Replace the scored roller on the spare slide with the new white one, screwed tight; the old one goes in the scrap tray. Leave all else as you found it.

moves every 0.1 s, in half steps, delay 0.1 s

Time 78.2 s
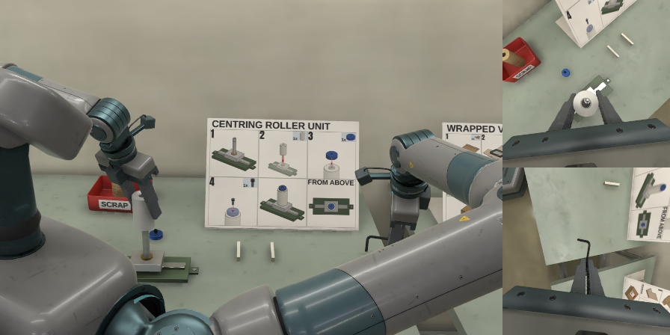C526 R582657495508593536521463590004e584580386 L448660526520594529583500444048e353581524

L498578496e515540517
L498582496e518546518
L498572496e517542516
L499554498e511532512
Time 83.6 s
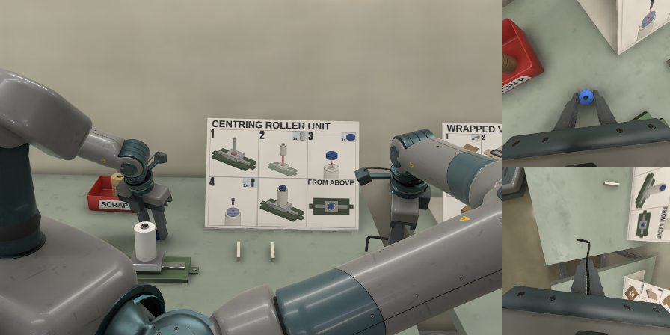C526 R582657495508593536521463590004e584580386 L447697561513595528590501457034e359603531

hold
hold
L499488498
L498470496
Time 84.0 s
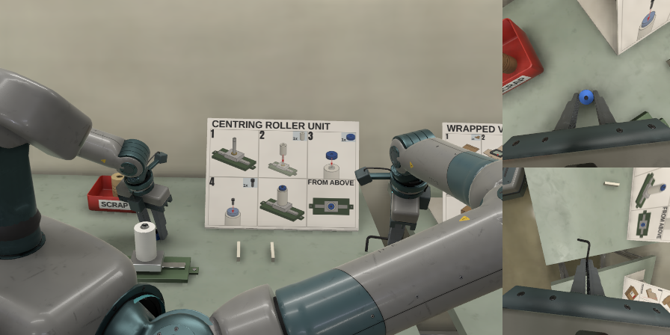C526 R582657495508593536521463590004e584580386 L447697561513595528590501457034e359603531

L499442489499498498500e495468494
L499412476500494500500
L499392458500492500500
L500382437500492500500
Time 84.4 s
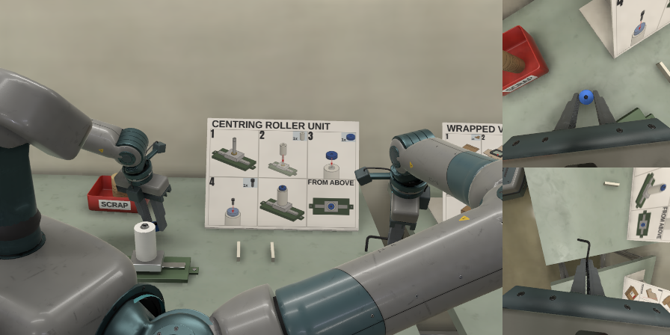C526 R582657495508593536521463590004e584580386 L447688559513595528591500458034e358599530

L498386420498492501500e494436483
L498390409498492501500e500434482
L498400400498490501500e506432481
L498410391498490501500
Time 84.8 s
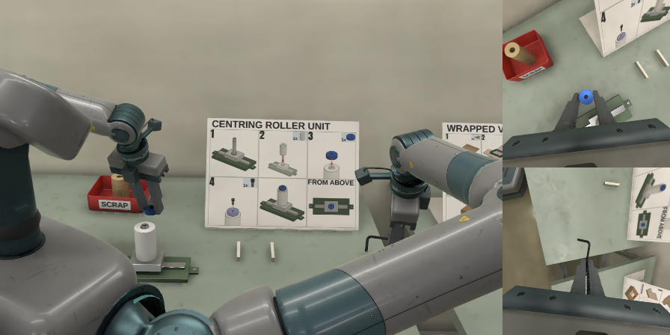C526 R582657495508593536521463590004e584580386 L447669547512595529593500463034e355588527

L498430391498490501500
L499458397499490503500
L498490418499490503500
L499516445498492501500
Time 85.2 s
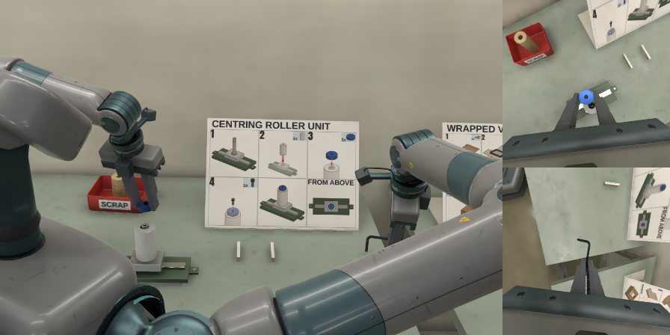C526 R582656495508593537521463590004e584580386 L447658529510595530595500468034e357579524

L498526470
L497520486
L499508494500498500500
hold
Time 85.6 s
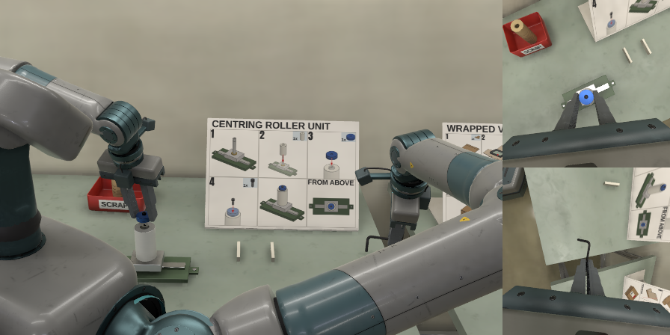C526 R582657495508593536521463590004e584580387 L447662524509595529596500471034e360579525

hold
hold
hold
L496506497
L496512497502500499500
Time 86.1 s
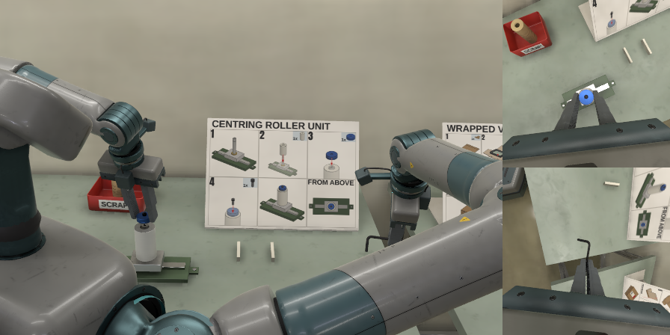C526 R582657495508593537521463590004e584580386 L447662524508595530596501472034e361579525

L496518497
L498516496
L499516498
L499512498e504504503
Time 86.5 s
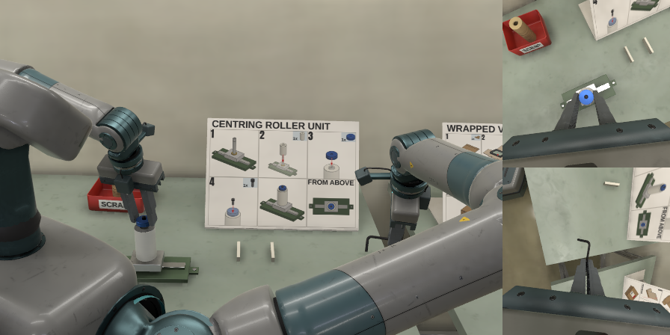C526 R582657495508593536521463590004e584580386 L446664524508595530596500472034e361580526

L499508498e504502503
Le503500501
L497500499
hold
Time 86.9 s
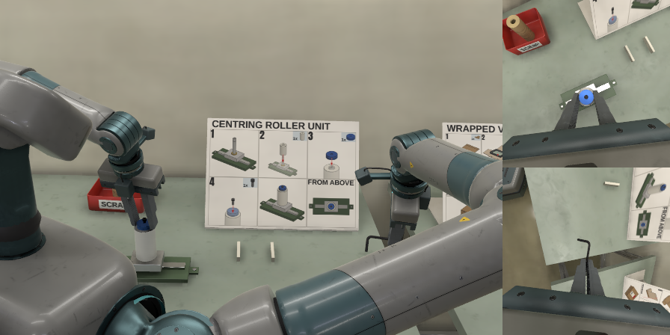C526 R582657495508593536521463590004e584580386 L447666524509595530596500472034e362581526

hold
L497500499500500500510
hold
hold
hold
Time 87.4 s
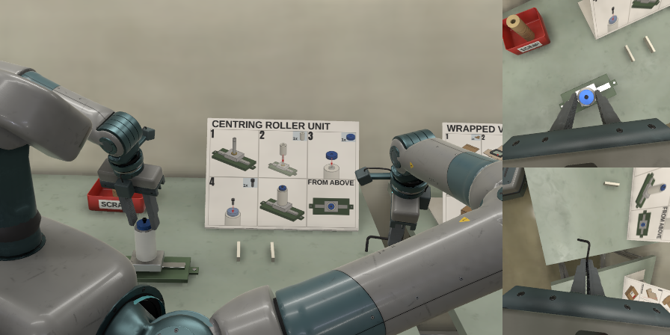C526 R582657495508593536521463590004e584580386 L446666524509595530596500472044e362581526

hold
L499498498497490499500
L497496499494476496500
L497496499488454495500
L496496497486436494500e515494503
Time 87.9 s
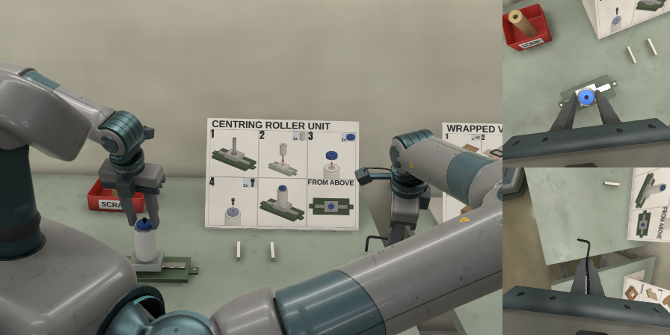C526 R582657495508593536521463590004e584580386 L446666524507595529598499479044e362581526

L496494497480414492500
L496492497475398490500
L496492497472388489500e508502503
L498492496472386489500e501502502
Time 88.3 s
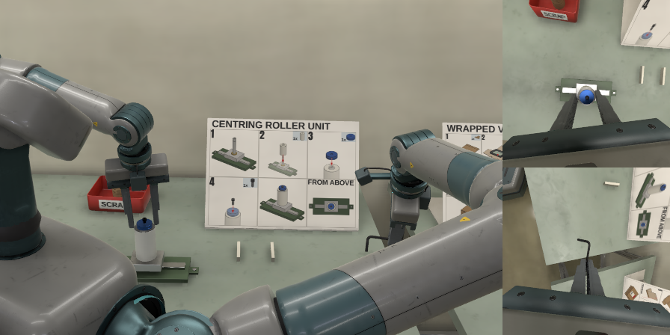C526 R582657495508593537521463590004e584580386 L446665524500598519596495529044e364580526

L500494496475396490500e498502501
L501494497479412490500
L501494497485434492500
L499496498488454495500
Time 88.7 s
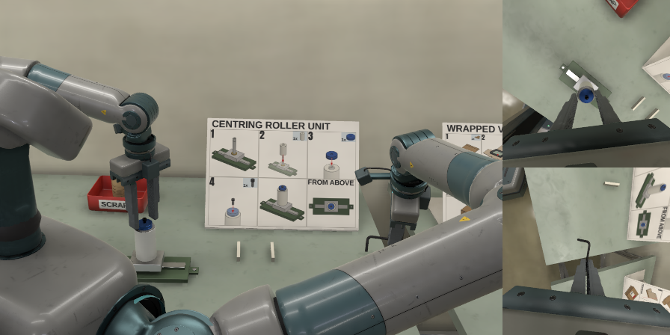C526 R582657495508593536521463590004e584580386 L446665523499600504563498577044e364581526

L499496498495474498500
L499498498497488499500
hold
hold
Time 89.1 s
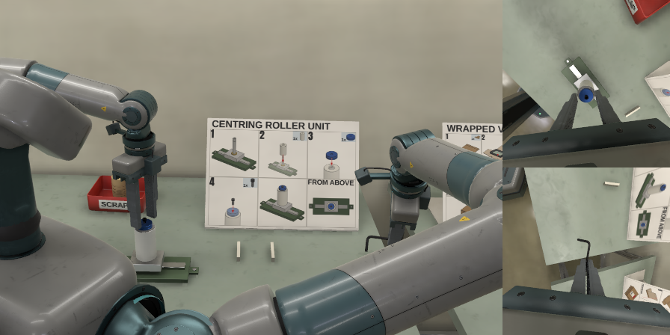C526 R582657495508593536521463590004e584580386 L446664523500600500550500586044e363581526

hold
L499498498500548500460
L499498498500594500460
L499498498500632500468e502522508
L499498498500642500500
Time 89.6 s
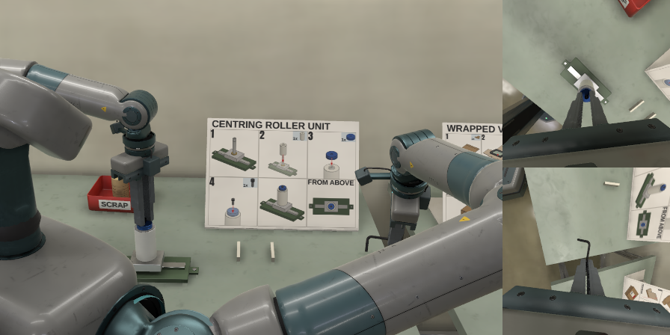C526 R582657495508593536521463590004e584580386 L447664523500600500567500574009e363583527

L499498498502646499500
L499498498500646500500e502524508
L499498498499646498500
L499498498499646498500
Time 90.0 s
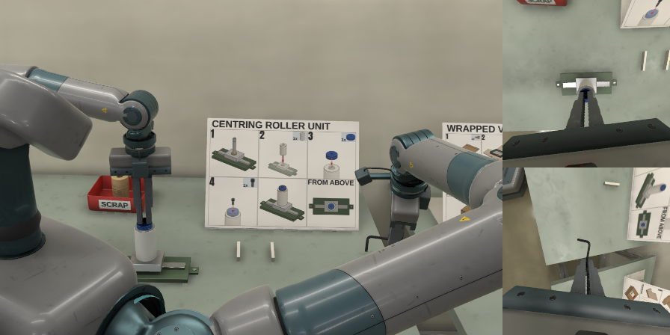C526 R582657495508593536521463590004e584580386 L447664523500600500600500500009e362586528

L499498498499646498500e498520505
L499498498500646500500
L499498498500646500500
L499498498500646500500
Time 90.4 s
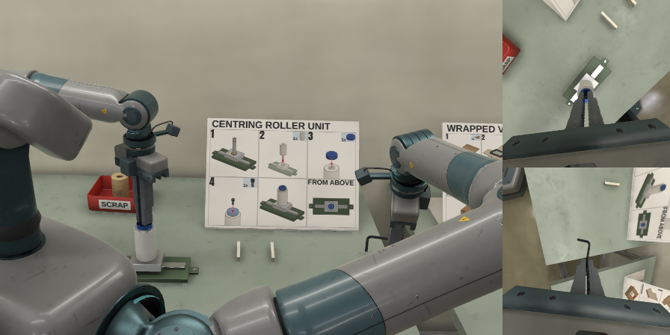C526 R582657495508593536521463590004e584580386 L447664523500600500567500425009e362590529

L499498498499646498500e500518504
L499498498499646498500
L499498498499646498500
L499498498500646500500
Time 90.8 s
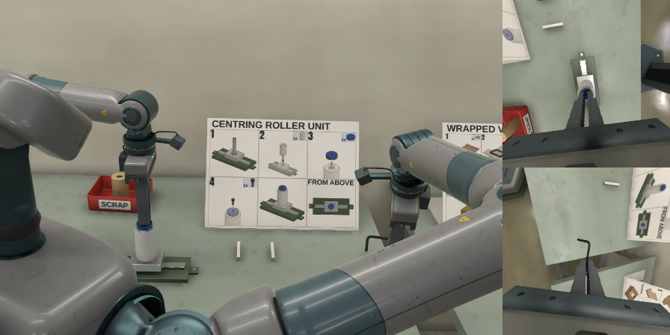C526 R582656495508593536521463590004e584580386 L447664523500600500488500401009e362593530

L499498498500646500500e503520505
L499498498500646500500
L499498498500646500500
L499498498500646500500e502516504
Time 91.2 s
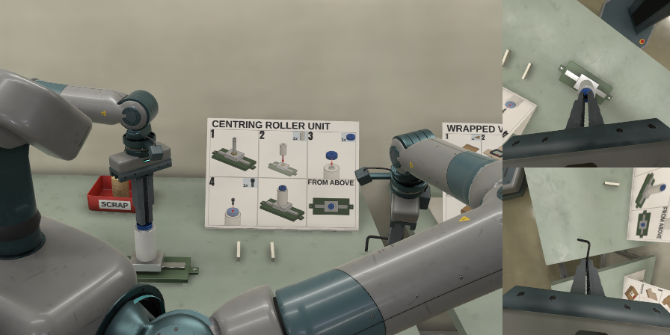C526 R582656495509593536521463590004e584580386 L447664523500600500418500443009e362596530

L499498498500646500500
L499498498500646500500
L499498498500646500500e502514504
L499498498500646500500
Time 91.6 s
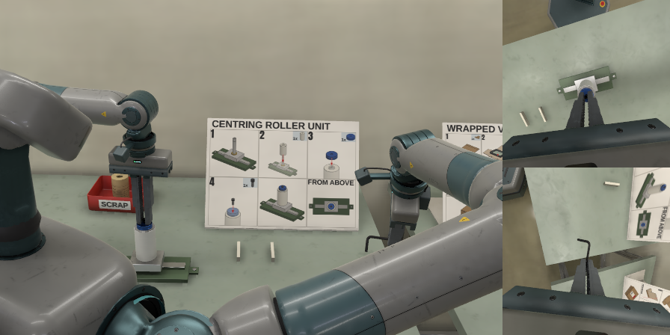C526 R582657495508593536521463590004e584580386 L447664523500600500403500523009e362599531

L499498498500646500500
L499498498500646500500e502516504
L499498498500644500500
L499498498500612500500
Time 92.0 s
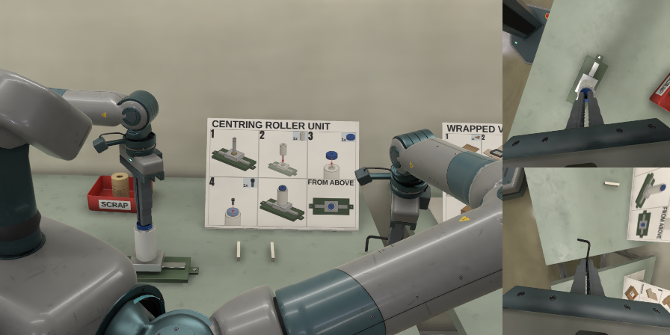C526 R582657495508593536521463590004e584580386 L447664523500600500453500588009e362601531

L499498498500566500500
hold
hold
hold
